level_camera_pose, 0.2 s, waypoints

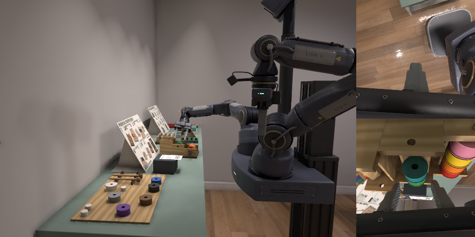R 11 333 1539, -22 70 -67, 97 14 -18, 56. L 237 122 659, 0 100 0, 43 0 90, 0. Base. Camera 444, 0 13 99, 100 0 0
R503583635478570433597514482056 L559530415500600500543500590000 B500500500

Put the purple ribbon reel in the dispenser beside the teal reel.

R502574628483574435598514490056
